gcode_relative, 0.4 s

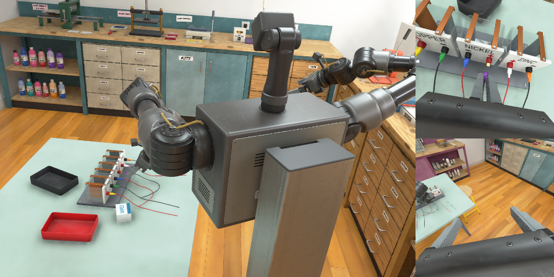R 437 -374 405, 78 31 -55, 48 -86 18, 110. L 592 246 45, 30 57 -76, 88 -47 0, 9. Base. Camera -654 526 880, 79 -39 -47, -41 -91 6

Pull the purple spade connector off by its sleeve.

T1 G91 G1 X0.1 Y0.3 Z0.1
T2 G91 G1 X0.7 Y1.1 Z-0.2 A0.0 B0.0 C0.0 S0.1
